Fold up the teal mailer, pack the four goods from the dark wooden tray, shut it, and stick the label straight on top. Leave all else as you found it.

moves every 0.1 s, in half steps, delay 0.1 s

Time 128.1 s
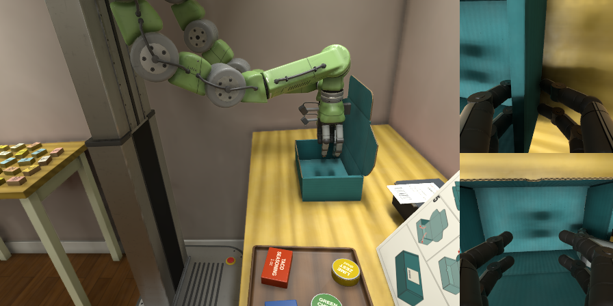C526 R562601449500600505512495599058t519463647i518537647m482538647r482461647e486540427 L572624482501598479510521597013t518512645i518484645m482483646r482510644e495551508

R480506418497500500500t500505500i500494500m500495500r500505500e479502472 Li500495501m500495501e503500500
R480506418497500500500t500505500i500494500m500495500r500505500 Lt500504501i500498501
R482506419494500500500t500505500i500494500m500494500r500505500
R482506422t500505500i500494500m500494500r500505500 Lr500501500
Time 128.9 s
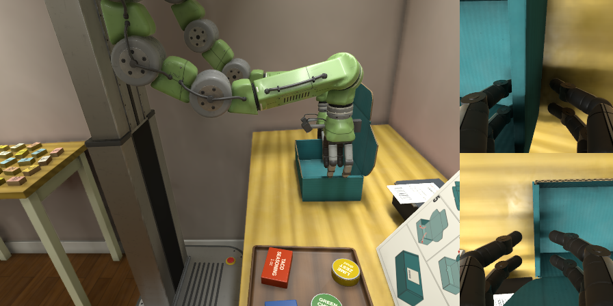C526 R557602420500600500512500599032t519475647i518524647m482526647r482472647e479542418 L572623482501598479510521597033t518525647i518475647m482475647r482524646e495551508

Rt500505500i500494500m500494500r500505500
Rt500505500i500494500m500494500r500505500
Rt500505500i500493500m500494500r500505500
R496498502t500505500i500493499m500494499r500505500 L497498497
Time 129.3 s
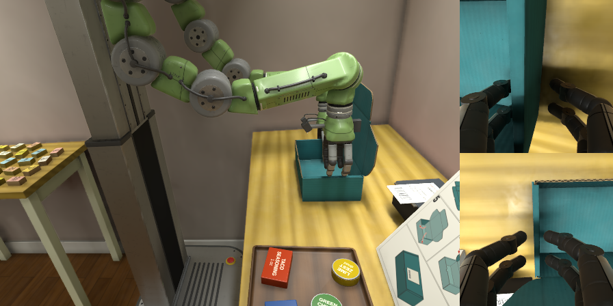C526 R557602420500600500512500599019t519481647i518517647m482519647r482478647e479542418 L572623482501598479510521597033t518525647i518475647m482475647r482524646e495551508

Rt500505500i500493499m500494499r500505500
Rt500505500i500494500m500494500r500505500
Rt500505500i500495500m500495500r500505500
Rt500505500i500495500m500495500r500505500
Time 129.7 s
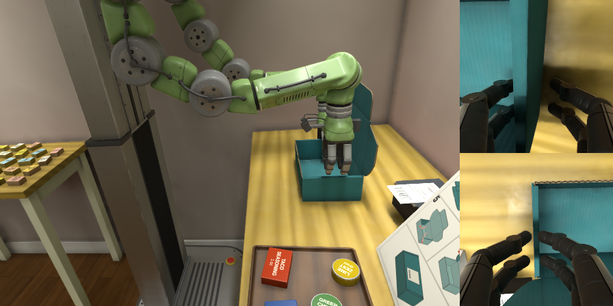C526 R556602420500600500512500599005t519488647i518509647m482512646r482484647e479542418 L572623482501598479510521597033t518525647i518475647m482475647r482524646e495551508

Rt500505500m500495500r500505500 L497498500
Rt500505500m500495500r500505500 L490486499510502498500
Rr500505500 L483468496521504497500
Rr500505500 L481450495523504498500
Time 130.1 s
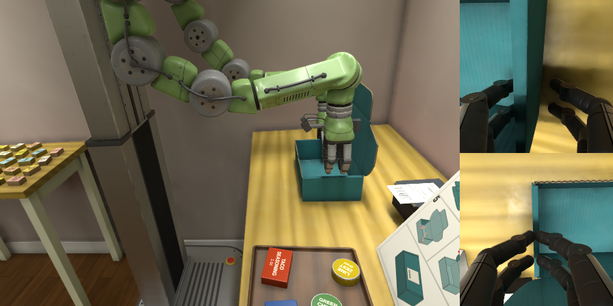C526 R556602420500600500512500599000t519493647i518506647m482506647r482489647e479542418 L571622482501598482510518598033t518525647i518475647m482475647r482524646e494551507

Rr500506500 L484438497518502500500
Rt500505498i500493497m500494498r500505498 L490430499516500503500
Rt500506498r500505497 L496428499512500505500
Rr500504497 L498452499507500504500
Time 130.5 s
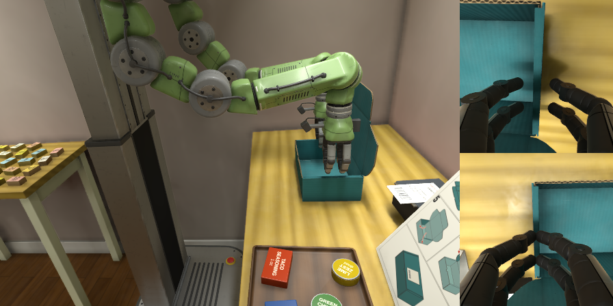C526 R556602420500600500512500599000t519494647i518507648m482506647r482493648e479542418 L568610482502600496512503599033t518525647i518475647m482475647r482524646e492551505

L498482499
Rm500495498r500504498
Rt500504498i500494497m500496498
hold
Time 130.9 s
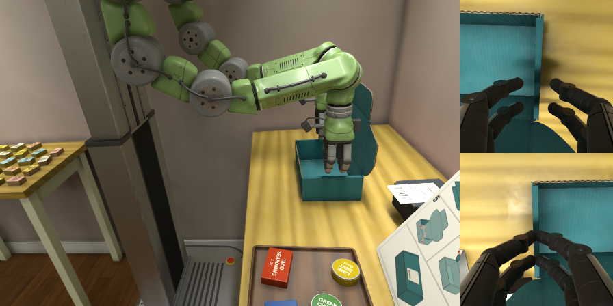C526 R556602420500600500512500599000t519494647i518507647m482504647r482492647e479542418 L568604482501600499512500599033t518525647i518475647m482475647r482524646e494549503

hold
Rm500495498r500505498
Rt500504498 Lt500498500i500502500m500502500r500499501
R497504500 L492500504t500494500i500505500m500506500r500496501
R496508499 L482502506502500501500i500505500r500496500
R493510499t500503498 L475504508t500494500i500505500m500506500r500494500
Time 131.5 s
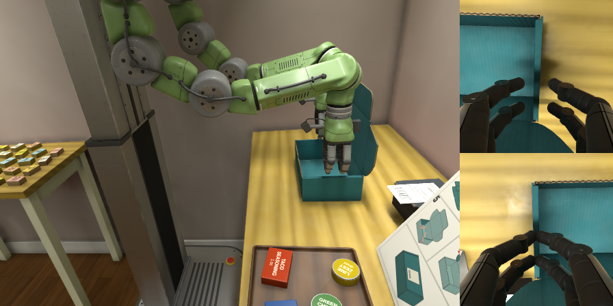C526 R556603420500600500512500599000t519494647i518507647m482504647r482492647e479542418 L567604482500600500512500599027t518521647i518478647m482478647r482523647e493549504

R492510501 L474504507t500494500i500505500m500506500r500494500
R493506499 L483502504t500494500i500505500m500506500r500495500
Lt500494500i500505500m500506500r500494500
Ri500495498 Lt500494500i500505500m500506500r500494500
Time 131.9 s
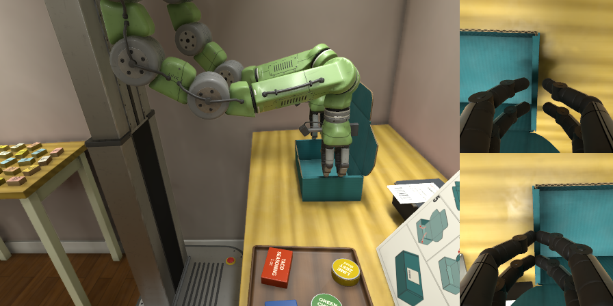C526 R555605420500600500512500599000t519494647i518506647m482504647r482492647e478543418 L563605483500600500512500599014t518514647i518484647m482485647r482517647e489551505

Lt500494500i500505500m500506500r500494500
R499500502m500496498r500504498 Lt500494500i500505500m500506500r500494500
Rt500503498 L497498500t500495500i500505500m500506500r500494500
Li500505500m500505500r500494500
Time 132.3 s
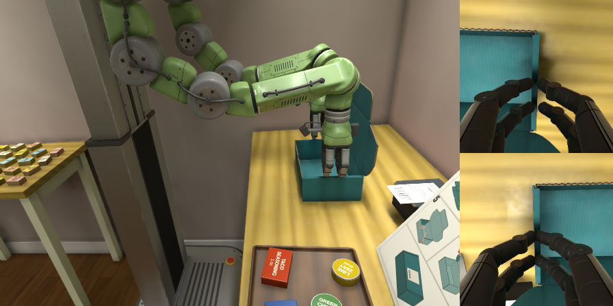C526 R555605420500600500512500599000t519494647i518506647m482504647r482492647e478543418 L563605483500600500512500599001t518506647i518489647m482492647r482510647e489551505

Li500506500r500495500
Rm500496498 Lt500497498i500504498m500505498r500495498
Ri500496498 Lt500492496i500511495m500513494r500488494
Lt500495498i500506497m500508497r500493497
Lm500507497
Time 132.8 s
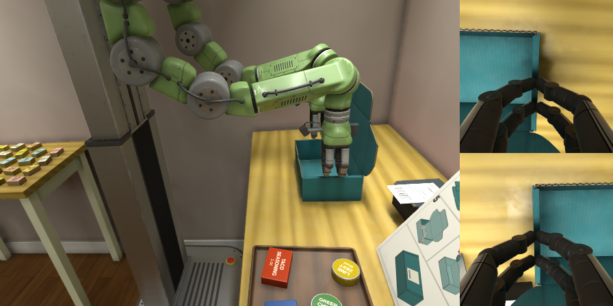C526 R555605420500600500512500599000t519494646i518506647m482504646r482492646e478543418 L563605483500600500512500599000t518504647i518492647m482495647r482506647e489551505

R497504500t500503498i500496498 L496504502
R493514502 L492514501t500497498i500504498m500506497r500495497
R489522504 L490522499m500505497
R487524503m500497498r500504498 L487526500
R486532501t500503499 L484534500i500505498m500504499
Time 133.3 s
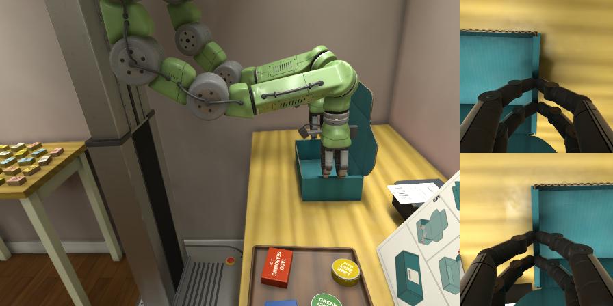C526 R555607421501600500512500599000t519493646i518506646m482503645r482491647e477544418 L563607483501600500512500599000t518505647i518492647m482496646r482508647e489552505

R485536503t500506498i500492497m500496499r500509496 L485536503t500493497i500509496m500506498r500489495
R483540501i500492497m500496500r500510496 L483540501m500506499
R482544500t500507498 L483544501
R482546500m500496500 L483546501i500510497m500506499r500487495
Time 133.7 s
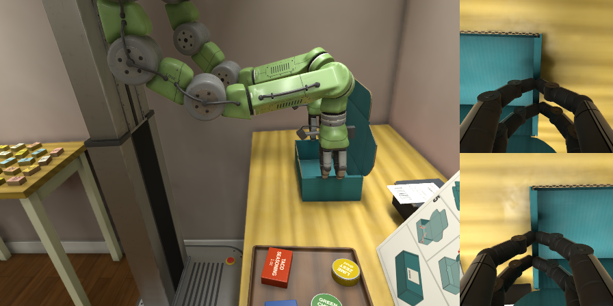C526 R554607421502600500512500599000t519494645i518505645m482501643r482490647e477545418 L562607483502600500512500599000t518504645i518492646m482499643r482509647e488552505

R484548500i500491497 L485548503t500491498i500512496m500508499r500485494
R484548500i500490497r500511496 Lt500490497i500513495m500509498r500483493
Rt500507498m500496500 Li500514494m500511497r500482492
Rt500508498 Lt501489496i500516494m500511496r500480491
